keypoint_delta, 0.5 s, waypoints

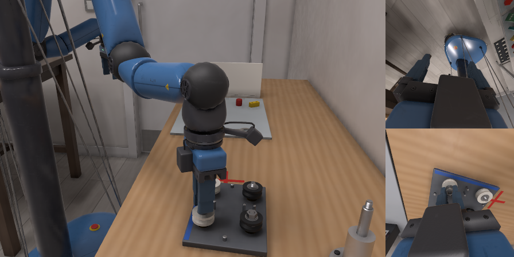R 19 364 517, 0 100 0, -28 0 96, 16. L -360 340 1441, 0 100 0, 58 0 -81, 94. Base. Camera 427, 0 38 92, 100 0 0

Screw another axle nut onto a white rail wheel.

R501500500459501501542501499 L500500500 B500500500
